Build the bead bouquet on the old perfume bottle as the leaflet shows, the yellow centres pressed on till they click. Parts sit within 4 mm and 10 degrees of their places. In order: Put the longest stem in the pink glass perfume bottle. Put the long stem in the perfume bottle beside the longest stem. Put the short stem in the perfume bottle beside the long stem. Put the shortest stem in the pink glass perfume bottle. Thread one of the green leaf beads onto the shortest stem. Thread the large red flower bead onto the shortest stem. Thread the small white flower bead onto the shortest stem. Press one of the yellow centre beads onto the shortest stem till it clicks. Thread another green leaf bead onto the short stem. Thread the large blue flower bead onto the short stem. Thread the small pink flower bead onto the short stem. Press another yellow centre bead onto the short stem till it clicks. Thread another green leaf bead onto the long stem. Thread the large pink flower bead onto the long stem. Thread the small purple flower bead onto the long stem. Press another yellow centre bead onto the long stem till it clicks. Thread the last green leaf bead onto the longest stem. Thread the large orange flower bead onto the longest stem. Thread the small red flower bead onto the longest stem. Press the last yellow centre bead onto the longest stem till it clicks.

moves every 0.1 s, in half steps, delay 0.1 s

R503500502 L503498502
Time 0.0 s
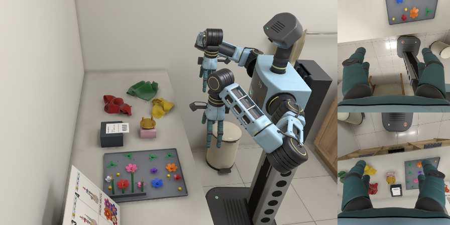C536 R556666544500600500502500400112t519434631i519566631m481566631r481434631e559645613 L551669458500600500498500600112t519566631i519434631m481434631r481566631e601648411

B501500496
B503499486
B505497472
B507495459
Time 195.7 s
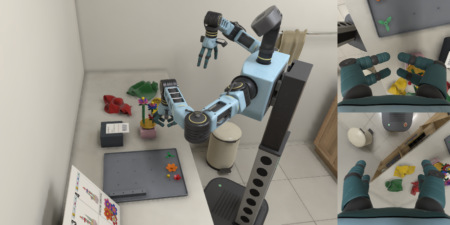C536 R563666602500600500447500415112t519434631i519566631m481566631r481434631e604645657 L512722522500600500400500503011t519514608i519487608m481487608r481513608e542659450

L526596423t500500501
L525586432500496500500
L521574442
L515554457
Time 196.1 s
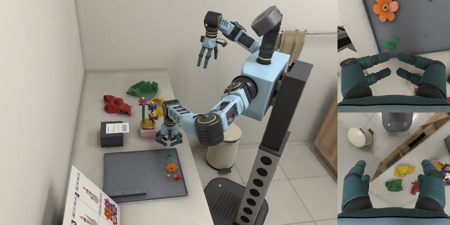C536 R563666602500600500447500415112t519434631i519566631m481566631r481434631e604645657 L516740509500600501400500500011t519514609i519486609m481487609r481513609e549655445

L510534471
L507516486
hold
hold
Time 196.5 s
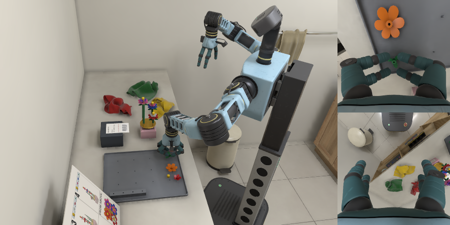C536 R563666602500600500447500415112t519434631i519566631m481566631r481434631e604645657 L518746504500600501400500500011t519514609i519486609m481487609r481513609e550654445

hold
L500518500499498502500
L498534499
L497540501500498500500
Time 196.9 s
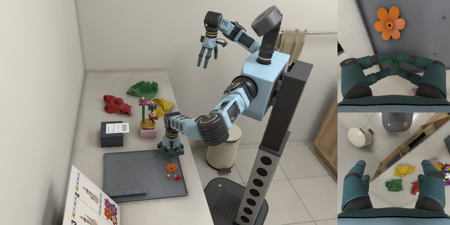C536 R564666602500600500447500415112t519434631i519566631m481566631r481434631e604645657 L518749504500600500400500499011t519514609i519486609m481487609r481513609e549655445

L500532500
L502518501
hold
hold
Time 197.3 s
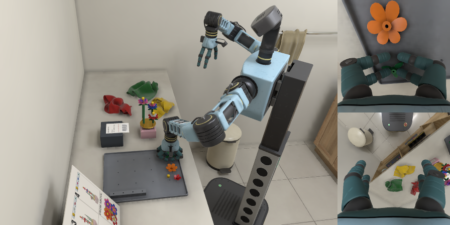C536 R563666602500600500447500415112t519434631i519566631m481566631r481434631e604645657 L517753504500600500400500499011t519514609i519486609m481487609r481513609e547657446

Lt500495500i500505500m500505500r500495500
hold
Lt500495500i500505500m500503500r500499500
Lt500495500i500505500m500499500r500501500
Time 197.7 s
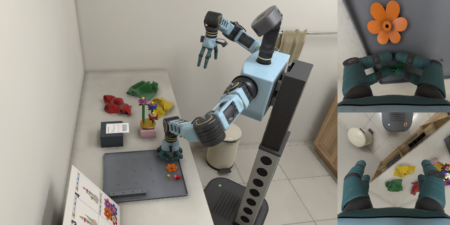C536 R563666602500600500447500415112t519434631i519566631m481566631r481434631e604645657 L517753504500600500400500499002t519509609i519491609m481489610r481512610e547657446

Lt500495499i500505500r500501499
Lt500499499i500501499m500503498r500497498
Lt500499498i500502497m500506497r500494497
Lt500498496i500504495m500508495r500492495
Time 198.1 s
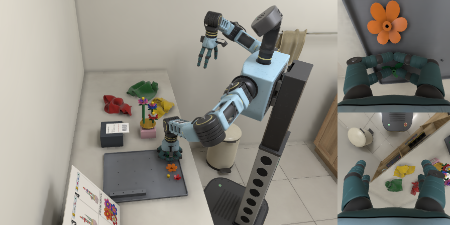C536 R563666602500600500447500415112t519434631i519566631m481566631r481434631e604645657 L517753504500600500400500499000t519507609i519493609m481489609r481512609e547657446

Lt500497497i500505496r500492495
Lt500499499i500502498m500505497r500495497
L503498499i500501499m500503499r500498499
L502490501
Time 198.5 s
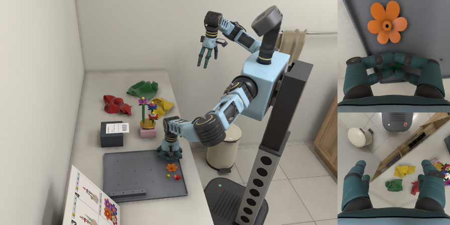C536 R564666602500600500447500415112t519434631i519566631m481566631r481434631e604645657 L517753504500600501400500499000t519506608i519494607m481491607r481509607e547657446

L502476501
L495450507i500502499r500497499
L490426515i500503498m500503498r500496498
L479406527500502500500t500498499i500504498m500505498r500495498
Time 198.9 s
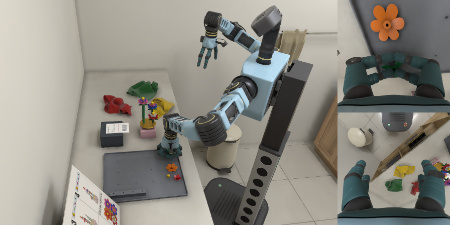C536 R563666602500600500447500415112t519434631i519566631m481566631r481434631e604645657 L516745505500600500400500499000t519506608i519493607m481492608r481509608e549655445

L471396536500504500500i500505498m500505497r500494497
L463392543500506500500t500497498i500505497m500506496r500494496
L461390546500508500500
L458390547498508499500
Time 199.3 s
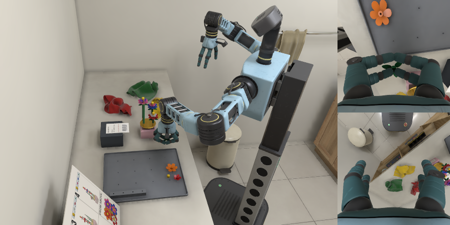C536 R563666602500600500447500415112t519434631i519566631m481566631r481434631e604645657 L510727512500600500400500502000t519506608i519494607m481492608r481509609e547655446

L457390548498508499500
L456392550500506500500
Re500502500 L455394551500506500500e440516551
L454394553500506500500
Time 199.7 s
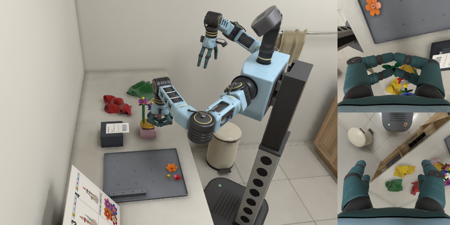C536 R563666602500600500447500415112t519434631i519566631m481566631r481434631e604645657 L502707520500600500400500506000t519506608i519494607m481492608r481509609e538659453

L451396554500508500500
L448408554
L446424557500506500500
L446452557
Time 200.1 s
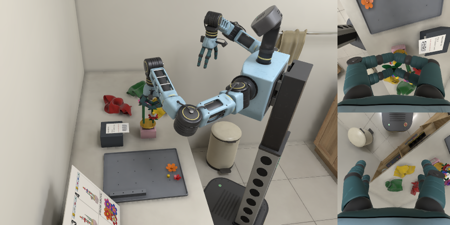C536 R563666602500600500447500415112t519434631i519566631m481566631r481434631e604645657 L492691529501600500400501510000t519506608i519494607m481492608r481509609e527660466

L449478553499504502500
L460500540
L475508526
L488508514
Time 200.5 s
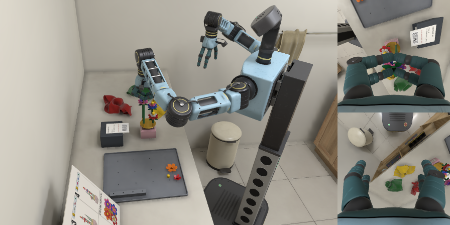C536 R563666602500600500447500415112t519434631i519566631m481566631r481434631e603645657 L484689537501600500401501512000t519506608i519494607m481492608r481509609e521660476

L498504506
hold
hold
hold
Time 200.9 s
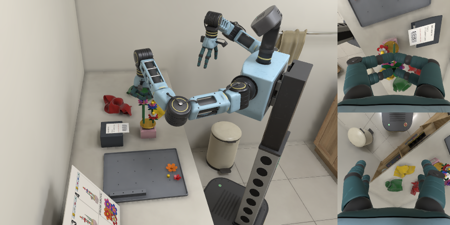C536 R563666602500600500447500415112t519434631i519566631m481566631r481434631e604645657 L483690538500600500401500512000t519506608i519494607m481492608r481509609e521660477

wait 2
L502500501496502502500e498492503
L502502501493502503500e497488505
L501504503492504504500
L502506504491504503500
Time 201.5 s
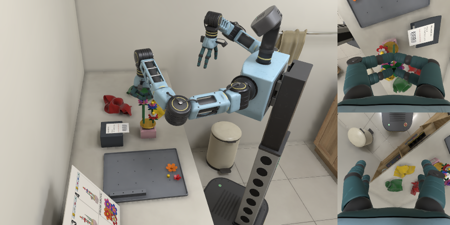C536 R563666602500600500447500415112t519434631i519566631m481566631r481434631e604645657 L483690538499600497401500513000t519506608i519494607m481492608r481509609e521659477

L503508502493502503500
L503510499
L503510499
hold
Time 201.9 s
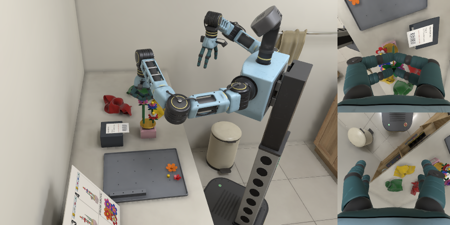C536 R563666602500600500447500415112t519434631i519566631m481566631r481434631e603645657 L482692538498600494401499514000t519506608i519494607m481492608r481509609e520659478

hold
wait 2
L504500501
L503506499
L503510499
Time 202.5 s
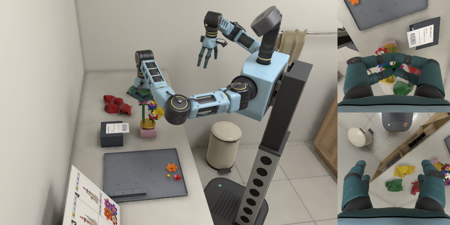C536 R563666602500600500447500415112t519434631i519566631m481566631r481434631e603645657 L483693538498600494401499514000t519506608i519494607m481492608r481509609e520659477

L503512499
L504512501
L504512501
L503512502
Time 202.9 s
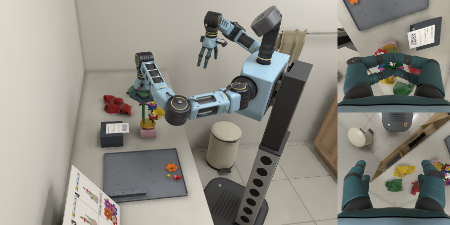C536 R563666602500600500447500415112t519434631i519566631m481566631r481434631e603645657 L483695538498600494401499514000t519506608i519494607m481492608r481509609e521660477

L502512501
L502514501
L503514499
L504512501
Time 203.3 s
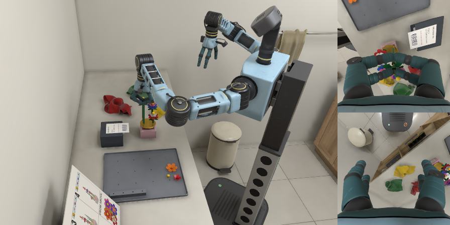C536 R563666602500600500447500415112t519434631i519566631m481566631r481434631e603645657 L482698538498600494401499514000t519506608i519494607m481492608r481509609e521661477

L504512501
L503512499
L503510499
hold
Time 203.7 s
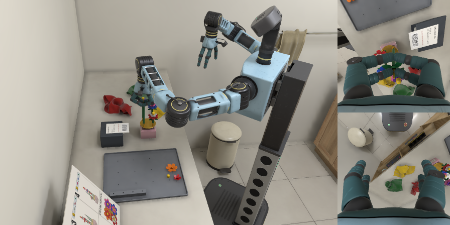C536 R563666602500600500447500415112t519434631i519566631m481566631r481434631e603645657 L483700538498600494401499514000t519506608i519494607m481492608r481509609e521661476

hold
hold
L503500499507500497500i500504497
L503496499512500496500t500500499i500501498m500503497r500497497
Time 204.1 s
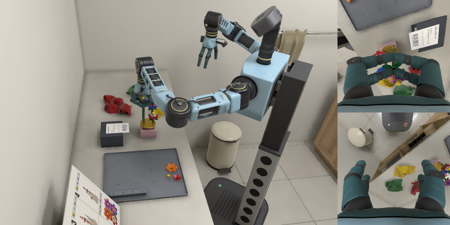C536 R563666602500600500447500415112t519434631i519566631m481566631r481434631e603645657 L483700538498600494401499514000t519506608i519494607m481492608r481509609e521662476

L501486498512500496500t500505501i500496501m500498500r500501500
L501472498t500507502i500493502m500495501r500504501
L504460498t500506501i500493502m500494501r500505501
L505458493m500496501e498484503
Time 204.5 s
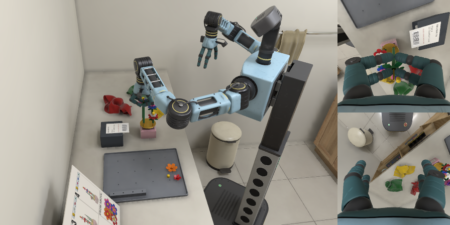C536 R563666601500600500447500415112t519434631i519566631m481566631r481434631e603645657 L482698538500600501401500514005t519511609i519490608m481489609r481511609e522661474

L510476471500502500500r500502500e509486480
L517502446500508500500
L528532427500520500500
L536548423500532500500
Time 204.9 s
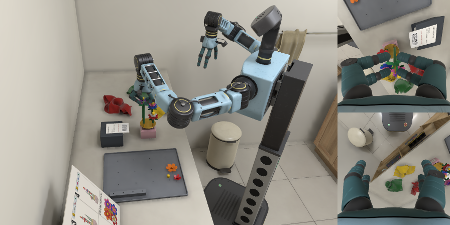C536 R563666602500600500447500415112t519434631i519566631m481566631r481434631e604645657 L484695532500600501401500517011t519514609i519487609m481486609r481514609e526659467

L542558429498540499500
L544562436498544499500
L545566441498544499500
L547566442500544500500
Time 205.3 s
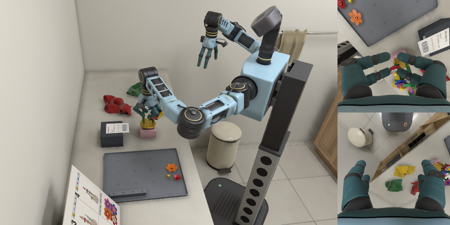C536 R563666602500600500447500415112t519434631i519566631m481566631r481434631e604645657 L491706519500600500409500541011t519514609i519486609m481486609r481514609e536659455

L547568442500544500500
L545566441500544500500
L545568441500544500500
L546568444500544500500
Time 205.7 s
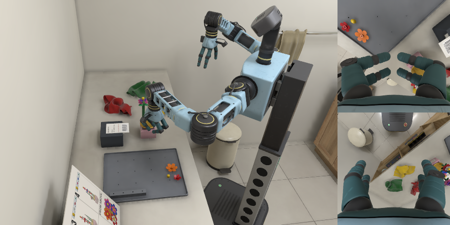C536 R563666602500600500447500415112t519434631i519566631m481566631r481434631e604645657 L499718508500600500423500564011t519514609i519486609m481486609r481514609e547656447

L546568444500544500500
L546566444500544500500
L547566442500544500500
L546568444500544500500
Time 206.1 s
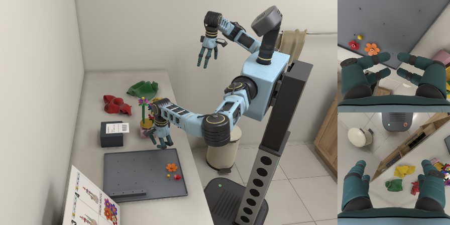C536 R563666602500600500447500415112t519434631i519566631m481566631r481434631e604645657 L507731498500600500444499583011t519514609i519486609m481486609r481514609e555652442

L545566446500536500500
L541560451500526500500e526490491
L532546461500514500500
L523530474
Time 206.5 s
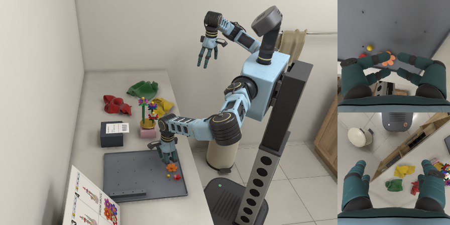C536 R563666602500600500447500415112t519434631i519566631m481566631r481434631e604645657 L514743488500600501463499593011t519514609i519486609m481486609r481514609e561650440

L514514487
hold
L503500499
hold
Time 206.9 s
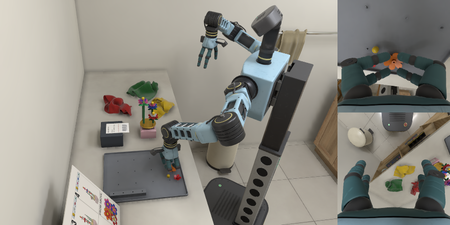C536 R563666602500600500447500415112t519434631i519566631m481566631r481434631e604645657 L516746486500600501464499593011t519514609i519486609m481486609r481514609e561649440

hold
L502518501
L500534500
L499540502
L497532501
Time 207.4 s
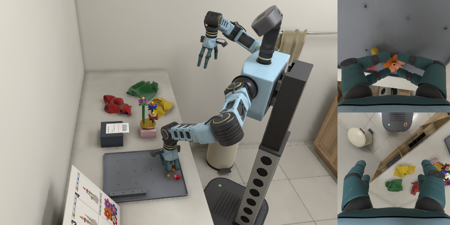C536 R564666602500600500447500415112t519434631i519566631m481566631r481434631e604645657 L516750486500600501464500593011t519514609i519486609m481486609r481514609e558651441

L502518501
hold
Lr500500501
Lt500495500i500505500m500504501r500496501
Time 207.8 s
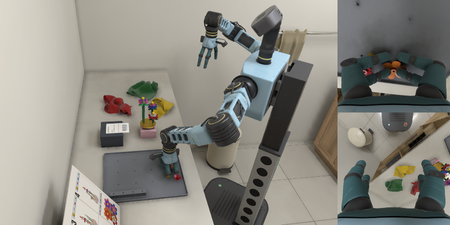C536 R564666602500600500447500415112t519434631i519566631m481566631r481434631e604645657 L515753486500600501464500593011t519514609i519486609m481487608r481513608e557652441

hold
Lt500495500i500505500m500502501r500501501
Lt500495500i500505499m500498500
Lt500497500i500503500m500500501r500500501
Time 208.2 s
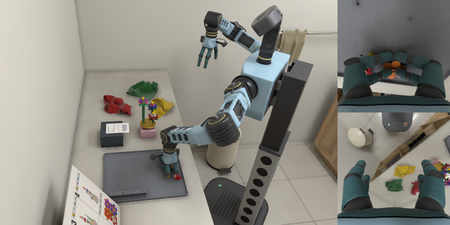C536 R564666602500600500447500415112t519434631i519566631m481566631r481434631e604645657 L515753486500600501464500593001t519508609i519491609m481489609r481512609e557652441

Lt500500499i500502498m500503499r500497499
Lt500500498i500503497m500505498r500495498
Lm500504498
Li500502498
L502500501
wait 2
L502488501
L501472503
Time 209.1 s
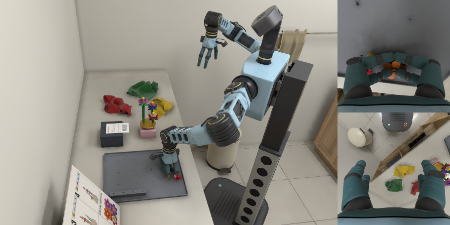C536 R563666602500600500447500415112t519434631i519566631m481566631r481434631e604645657 L515753486500600501464500593000t519507608i519494608m481490608r481511608e557651441

L494444513499498502500t500499500m500503499
L485420526499494502500t500498499i500503498m500504498r500497498
L474402545500486500500m500504498r500496498
L465396558500480500500t500497499i500504498m500505498
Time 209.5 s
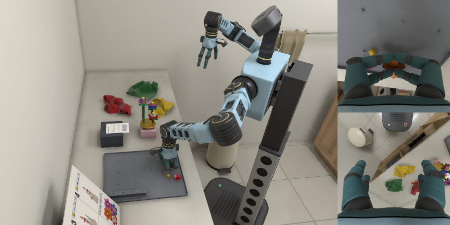C536 R563666602500600500447500415112t519434631i519566631m481566631r481434631e604645657 L513743489499600500462500592000t519507608i519494607m481491608r481509608e559650441

L456394567498476499500t500497498i500504497m500505496r500495497
L454394570498474499500i500505497m500506496
L455394573501472498500
L453394575501472498500
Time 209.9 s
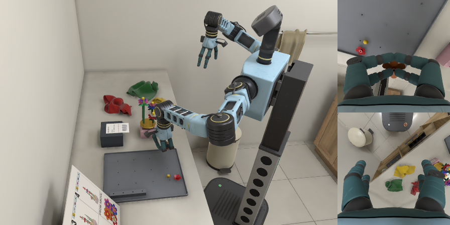C536 R563666602500600500447500415112t519434631i519566631m481566631r481434631e604645657 L505724500500600500448500586000t519506607i519494607m481492608r481509608e552653444

L453394575500472500500
L452396576500472500500i500504497
L454396578500472500500
L453400579500472500500
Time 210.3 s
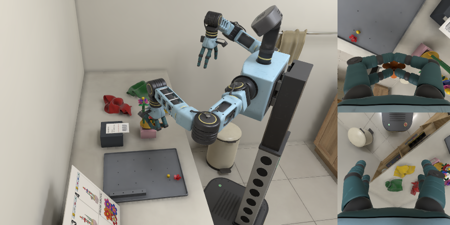C536 R563666602500600500447500415112t519434631i519566631m481566631r481434631e604645657 L496705513500600500434500575000t519506607i519494607m481492608r481509608e538658453

L451406582500472500500e416506590
L448418586499474502500e422496599
L451446585499480502500e435494594
L457474580499486502500e448494586
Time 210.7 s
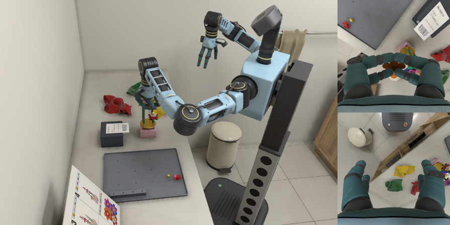C536 R563666602500600500447500415112t519434631i519566631m481566631r481434631e604645657 L487690528501600500423501563000t519506607i519494607m481492608r481509608e525658469

L468498561e467500565
L481508542501496503500
L492508522
hold
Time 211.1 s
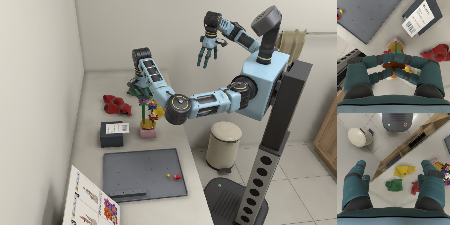C536 R563666602500600500447500415112t519434631i519566631m481566631r481434631e603645657 L481689538501600500420501560000t519506607i519494607m481492608r481509608e520659478

hold
hold
hold
hold
L502500501500502500500
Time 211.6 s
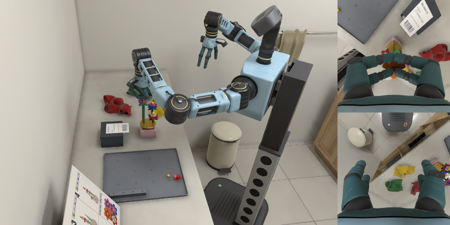C536 R563666602500600500447500415112t519434631i519566631m481566631r481434631e604645657 L481690539500600500420500560000t519506607i519494607m481492608r481509608e520659478

L501502503500514500500
L498504503500528500500
L497506505500538500500
L497506505500540500500
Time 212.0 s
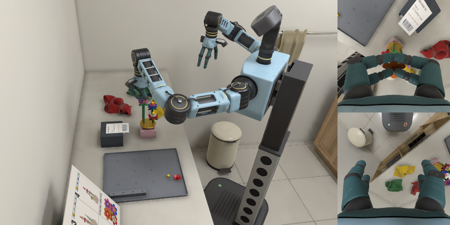C536 R563666602500600500447500415112t519434631i519566631m481566631r481434631e604645657 L480690539500600500429500570000t519506607i519494607m481492608r481509608e520659478

L498508503500528500500
L501510503
L503512502
L504512501
